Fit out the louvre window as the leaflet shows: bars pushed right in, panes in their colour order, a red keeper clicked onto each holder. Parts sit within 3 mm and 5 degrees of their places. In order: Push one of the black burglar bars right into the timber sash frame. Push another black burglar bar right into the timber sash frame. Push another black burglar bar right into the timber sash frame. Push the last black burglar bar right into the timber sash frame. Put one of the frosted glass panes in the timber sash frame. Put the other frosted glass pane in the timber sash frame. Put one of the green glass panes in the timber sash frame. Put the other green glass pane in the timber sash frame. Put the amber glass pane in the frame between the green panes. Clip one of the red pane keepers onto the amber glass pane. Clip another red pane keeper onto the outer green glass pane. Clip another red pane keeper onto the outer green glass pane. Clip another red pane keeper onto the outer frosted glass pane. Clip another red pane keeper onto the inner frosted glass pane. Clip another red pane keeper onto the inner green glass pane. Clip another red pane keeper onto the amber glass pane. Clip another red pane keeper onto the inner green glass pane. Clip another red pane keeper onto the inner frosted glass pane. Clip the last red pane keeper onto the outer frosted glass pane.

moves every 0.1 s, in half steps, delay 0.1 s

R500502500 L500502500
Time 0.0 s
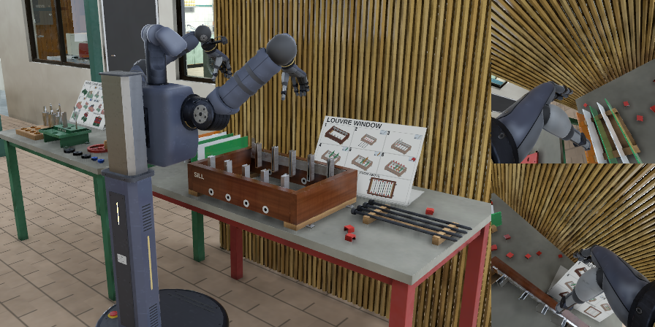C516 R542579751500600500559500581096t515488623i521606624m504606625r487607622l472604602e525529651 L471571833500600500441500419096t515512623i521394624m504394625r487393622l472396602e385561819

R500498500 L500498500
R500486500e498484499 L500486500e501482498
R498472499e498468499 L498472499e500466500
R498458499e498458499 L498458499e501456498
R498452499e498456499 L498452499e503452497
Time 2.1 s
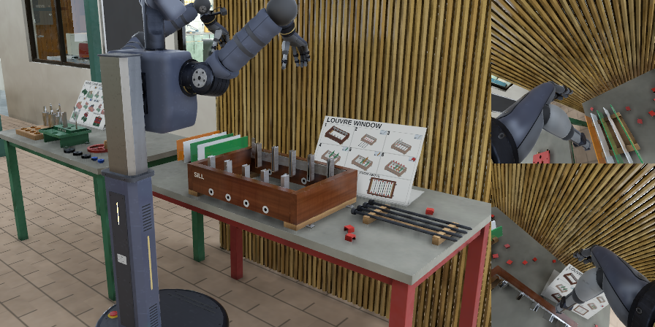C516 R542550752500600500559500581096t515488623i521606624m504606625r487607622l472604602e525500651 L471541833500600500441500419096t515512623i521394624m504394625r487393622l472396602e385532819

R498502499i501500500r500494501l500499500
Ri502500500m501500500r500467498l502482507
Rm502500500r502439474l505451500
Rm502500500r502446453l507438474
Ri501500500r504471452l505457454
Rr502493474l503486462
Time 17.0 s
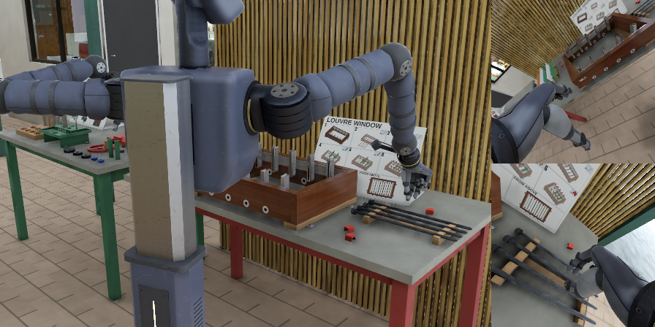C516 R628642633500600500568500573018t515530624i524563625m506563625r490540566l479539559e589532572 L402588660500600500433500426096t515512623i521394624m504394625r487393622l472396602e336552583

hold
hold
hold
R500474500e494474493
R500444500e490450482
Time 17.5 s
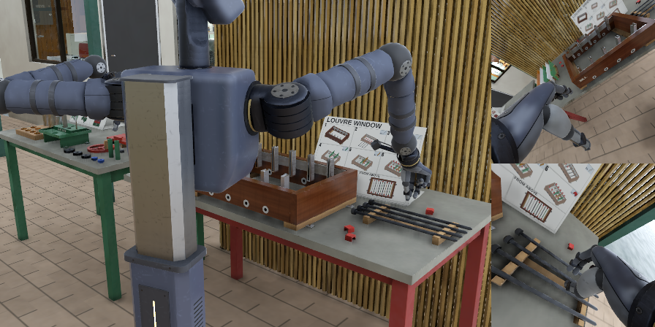C516 R628642633500600500568500573018t515530624i524563625m506563625r490540566l479539559e589532572 L402588660500600500433500426096t515512623i521394624m504394625r487393622l472396602e336552582

R501420498e487434476
R499410497e484432473
R498408499e488438459
R499414497e504458438
R498432499e518480433
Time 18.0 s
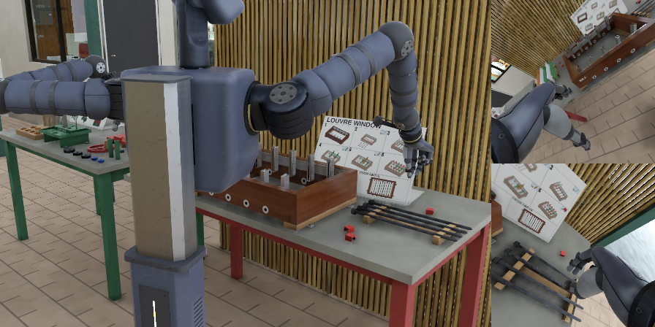C516 R628621634500600501568499573018t515530624i524563625m506563625r490540566l479539559e587518565 L402588660500600500433500426096t515512623i521394624m504394625r487393622l472396602e336552582

R496454498e519496445
R501478498e511500467
R500494500
hold
hold
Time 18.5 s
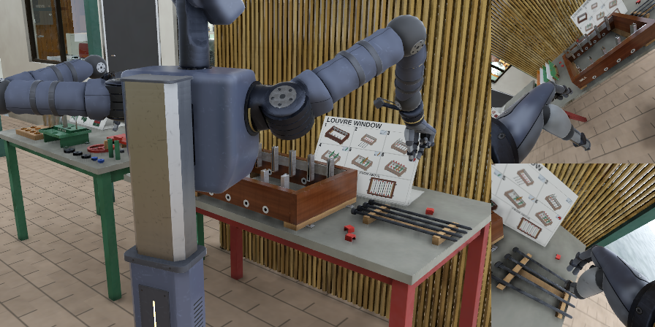C516 R628609633500600500568500574018t515530624i524563625m506563625r490540566l479539559e590515554 L402588660500600500433500426096t515512623i521394624m504394625r487393622l472396602e336552582

hold
hold
R501504498
R503506499
hold
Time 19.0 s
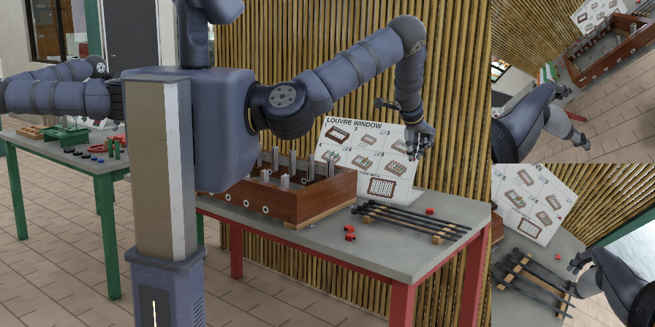C516 R628609633500600500568500574018t515530624i524563625m506563625r490540566l479539559e590515554 L402588660500600500433500426096t515512623i521394624m504394625r487393622l472396602e336552582

hold
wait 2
R501498498502502501500
R507490494504504502500
R513482491506508501500
R518472489508512502500
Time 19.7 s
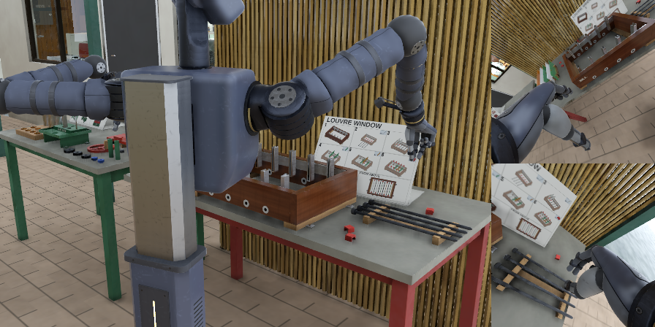C516 R629609633500600501569499573018t515530624i524563625m506563625r490540566l479539559e590515553 L402588660500600500433500426096t515512623i521394624m504394625r487393622l472396602e336552582

R522464486510514502500e507494461
R526460481512516503500e509496451
R531454477515520505500e506494448
R532448473517522506500e504496443
R532446469518524508500e505500436
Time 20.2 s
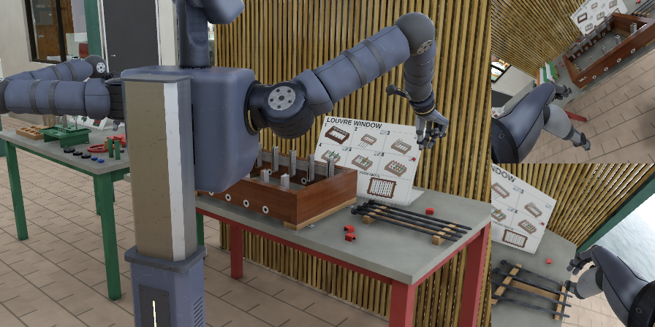C516 R636598629498599512579494562018t515530624i524563625m506563625r490540566l479539559e592514542 L402588660500600500433500426096t515512623i521394624m504394625r487393622l472396602e336552582

R531444466522526510500e506506430
R532442464525526512500e505510427
R530444463526528514500e506520426
R526444462529528518500e506526426
R521446464531528519500e503534427
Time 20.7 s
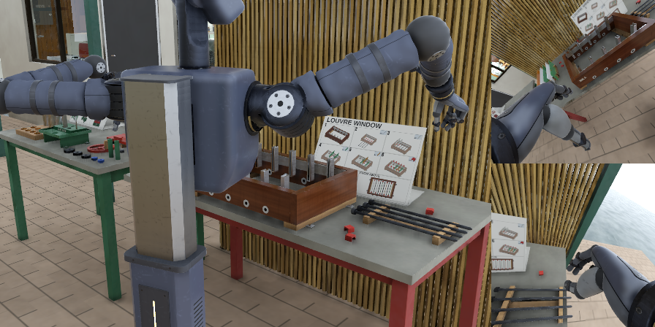C516 R644582621493594534592492539018t515530624i524563625m506563625r490540566l479539559e594516524 L402588660500600500433500426096t515512623i521394624m504394625r487393622l472396602e336552582

R516450465532526521500e503544431
R512456470533524524500e505554436
R510460474535522525500e505560445
R513476473529520522500e506566454
R521500468520516518500e505570465
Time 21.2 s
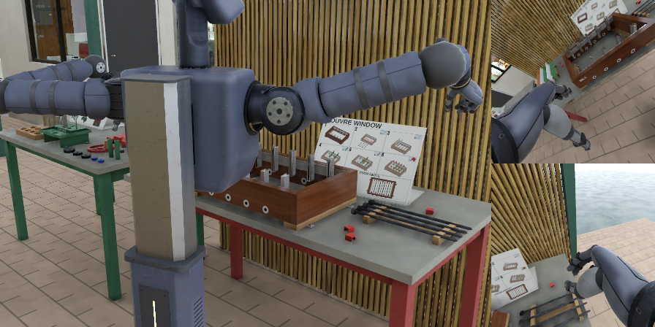C516 R648569614487579561598503517018t515530624i524563625m506563625r490540566l479539559e595530506 L402588660500600500433500426096t515512623i521394624m504394625r487393622l472396602e336552582

R531530466509510513500e505568476
R536558466498504508500e506568487
R531578475491498505500e507564499
R521588488488494503500e510566511
R510588502486490502500e512566521
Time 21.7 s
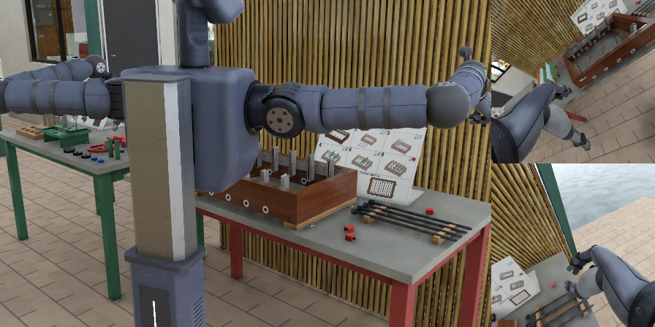C516 R656576605483570569599515508018t515530624i524563625m506563625r490540566l479539559e597549501 L402588660500600500433500426096t515512623i521394624m504394625r487393622l472396602e336552582

R497584521487486500500e512560532
R487574538485482500500e511550543
R480568548483478499500e512544552
R475556559485476495500e511536558
R470546565484474492500e509528561
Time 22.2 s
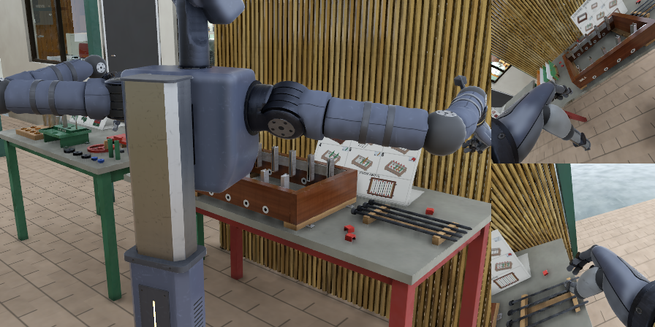C516 R654598611474579556596518521018t515530624i524563625m506563625r490540566l479539559e600564510 L402588660500600500433500426096t515512623i521394624m504394625r487393622l472396602e336552582

R466534570484474491500e509516566
R465520572484472488500e508502568
R466510570484472486500e507494567
R467500566485472484500e505490566
R469492563484474482500e502484563
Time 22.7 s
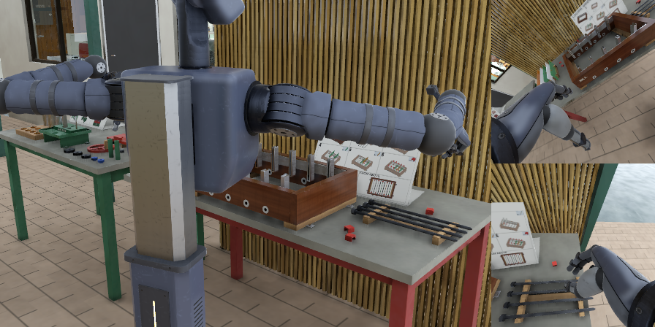C516 R645606629470588536589514543018t515530624i524563625m506563625r490540566l479539559e602568529 L402588660500600500433500426096t515512623i521394624m504394625r487393622l472396602e336552582

R473484558485476480500e500482562
R478478552485476480500e498474556
R480474544485478480500e498472552
R485470537485482480500e496470547
R488470532487484481500e496468542
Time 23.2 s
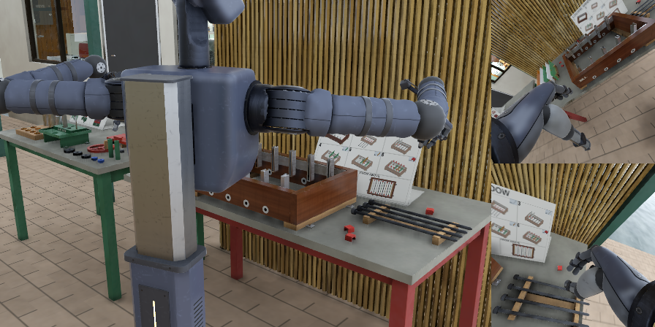C516 R638601643480597516579506561018t515530624i524563625m506563625r490540566l479539559e602563544 L402588660500600500433500426096t515512623i521394624m504394625r487393622l472396602e336552582

R490468526489486482500e496466533
R492470523490486484500e495472531
R494474517491490487500e495478526
R497480512492492488500e497482521
R498484510493494490500e494484513
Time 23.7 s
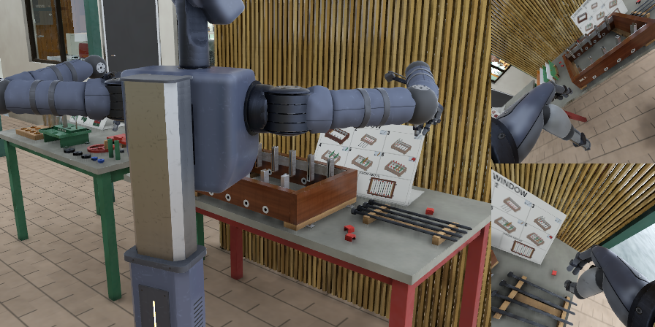C516 R637593650495600503571502570018t515530624i524563625m506563625r490540566l479539559e600555553 L402588660500600500433500426096t515512623i521394624m504394625r487393622l472396602e336552582

R499490506496496494500e497486512
R498494504499498497500
hold
hold
R500540500
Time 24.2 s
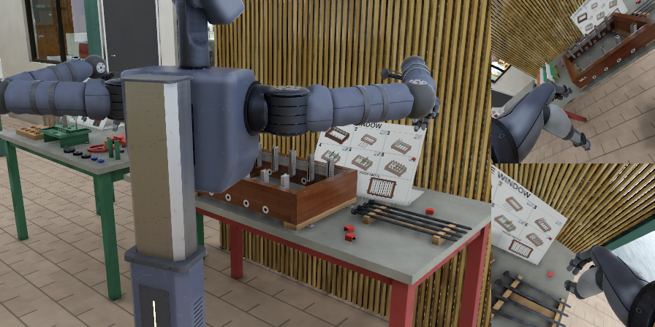C516 R636590651500600500569500573018t515530624i524563625m506563625r490540566l479539559e600553556 L402588660500600500433500426096t515512623i521394624m504394625r487393622l472396602e336552582

R500580500
R501604498
R503606499
R500608500
R497608501e495532506
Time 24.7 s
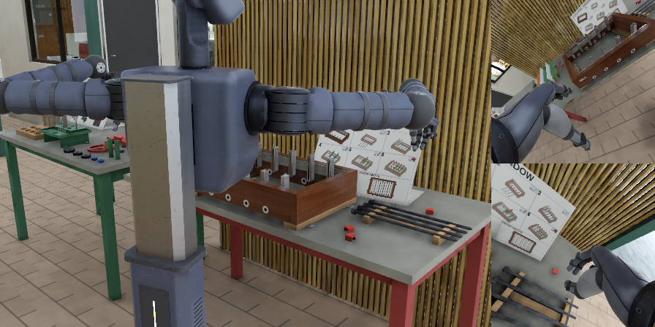C516 R637609651499600500569500573018t515530624i524563625m506563625r490540566l479539559e600561555 L402588660500600500433500426096t515512623i521394624m504394625r487393622l472396602e336552582

R498610499
R500610500
R501608498
R500602500
R500584500
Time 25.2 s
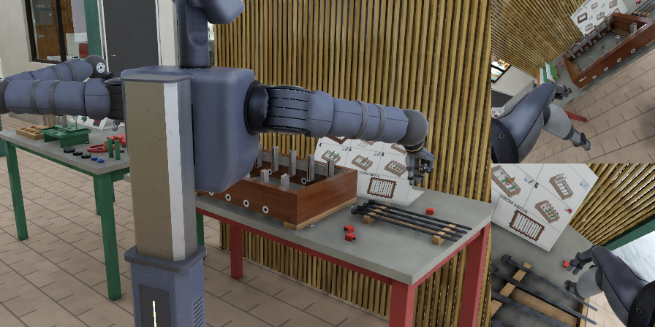C516 R636638651499600500569500573018t515530624i524563625m506563625r490540566l479539559e597572558 L402588660500600500433500426096t515512623i521394624m504394625r487393622l472396602e336552582

R500560500
R500532500
hold
hold
hold
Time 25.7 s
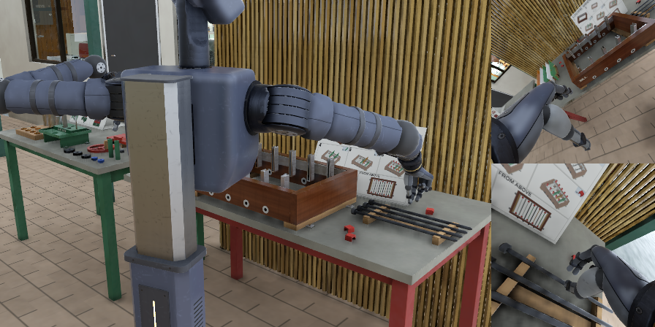C516 R636652651499600500569500573018t515530624i524563625m506563625r490540566l479539559e594579561 L402588660500600500433500426096t515512623i521394624m504394625r487393622l472396602e336552582

hold
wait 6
R498522499498500499500
R496542498e492510512
R496546498
R501534498501502498500
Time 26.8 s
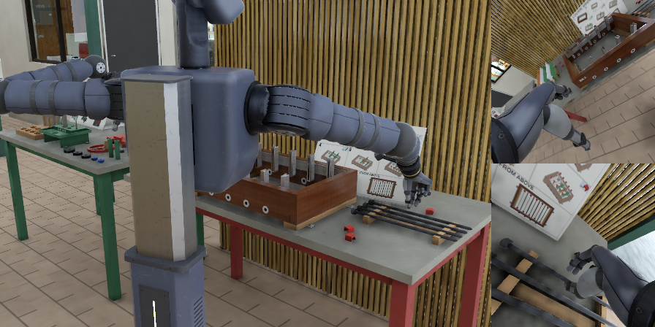C516 R636657651500600499569500573018t515530624i524563625m506563625r490540566l479539559e593580562 L402588660500600500433500426096t515512623i521394624m504394625r487393622l472396602e336552582

R500530500
R501528498
R500518500
hold
hold
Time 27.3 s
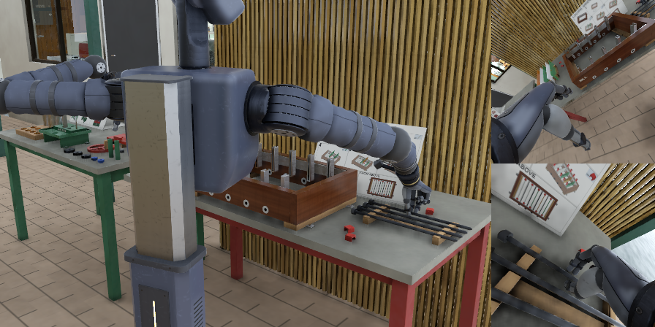C516 R636663651500600500569500572018t515530624i524563625m506563625r490540566l479539559e591584565 L402588660500600500433500426096t515512623i521394624m504394625r487393622l472396602e336552582

Rt500504500i500496500m500496500
Rt500505500m500495500
Rt500505500i500495500m500495500
Rt500505500i500495500m500495500
Rt500502500i500495500m500495500
Rt500501500i500498500m500499500
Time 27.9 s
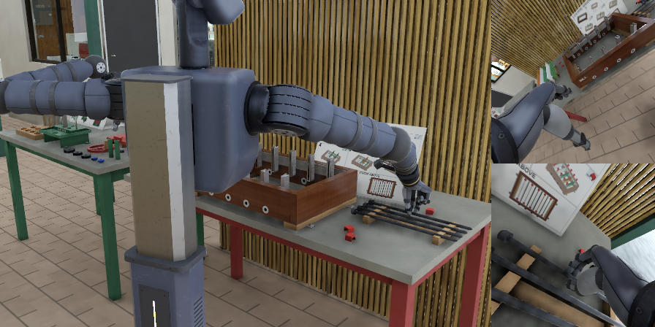C516 R636663651501600500569500572008t515535625i524558625m506558626r490540566l479539559e591584565 L402588660500600500433500426096t515512623i521394624m504394625r487393622l472396602e336552582

R500504500t501507498i499498499m500498498r500500499
Rt501513496i499496498m500496497r500500497l500500497
Rt502516494i499494497m500493496l501500497
Rr500500497
Ri498493498r500500497l501501498
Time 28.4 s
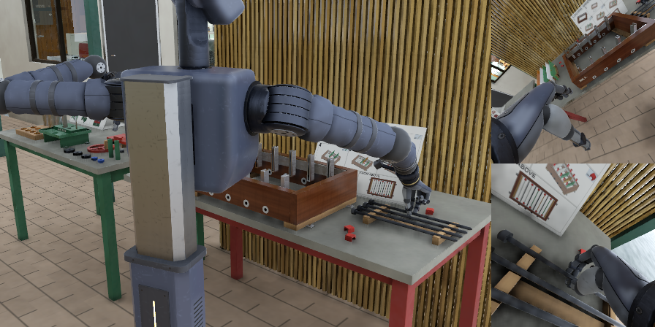C516 R636663650501600500569500572005t515536624i524557625m506557625r490540564l479539557e591584565 L402588660500600500433500426096t515512623i521394624m504394625r487393622l472396602e336552582

Rt501514495i498493498m499493497l501500498
Rr500500497l500500498
R500496500r500500497l500500498
R500466500
R498430499500498500500r500501497l500501498
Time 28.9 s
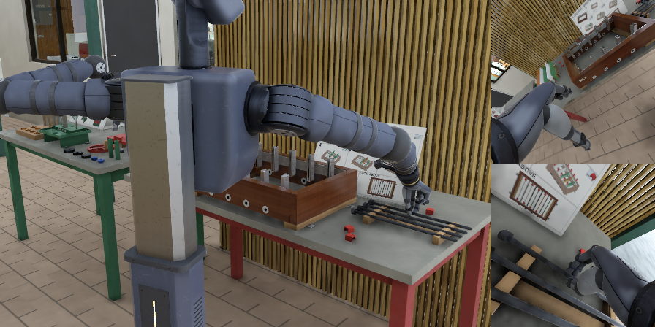C516 R636663650501600500569500572005t515537624i523557625m506557625r490540560l479540554e591583564 L402588660500600500433500426096t515512623i521394624m504394625r487393622l472396602e336552582

R487404499500496500500
R472396494500492500500e532444455
R452404489500486500500r499501499l500501499e530446450
R432420484499482502500e524456447
R414442480499476502500e518472451
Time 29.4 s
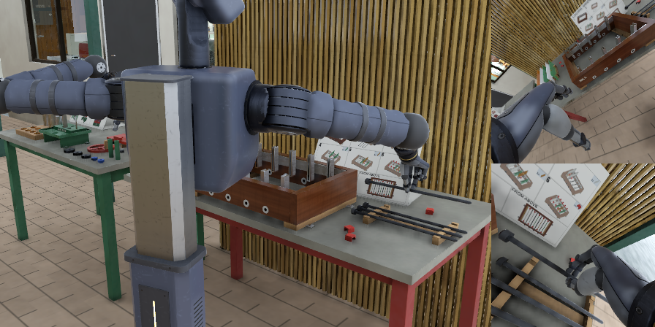C516 R630640649501600500565499576005t515537624i523557625m506557625r490541557l479541552e598572554 L402588660500600500433500426096t515512623i521394624m504394625r487393622l472396602e336552582

R404458478499472502500r500502499e514474451
R396476477499470502500
R393486475499470502500
R393492475499470502500
R393492475499470502500
